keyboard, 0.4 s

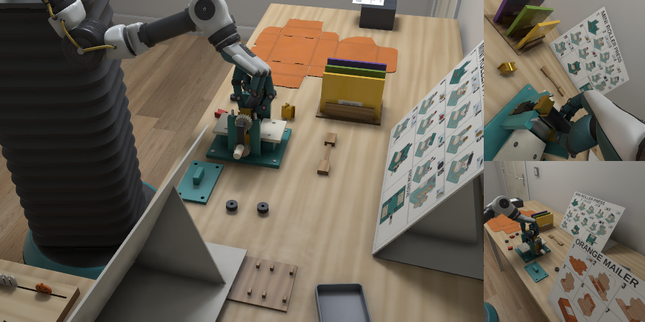R 11 606 984, -9 94 -33, 97 0 -26, 22, tips 15 29 124, 24 65 126, 7 66 125, -10 43 56, -22 42 51. Base. Camera 720, -1 61 79, 100 1 0

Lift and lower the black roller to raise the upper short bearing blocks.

> a1 f13 x15
